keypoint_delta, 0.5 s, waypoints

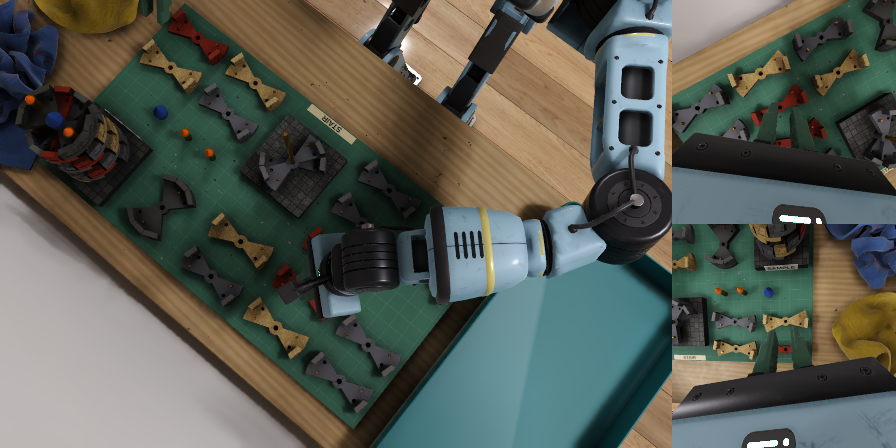R -285 919 502, -20 90 -38, -88 0 47, 18. L -51 982 83, -42 90 -8, -16 1 99, 18. Base. Camera 1080, -1 98 18, 100 1 0

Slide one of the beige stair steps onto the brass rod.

R500500500 L481529435504500441541500458 B500500500
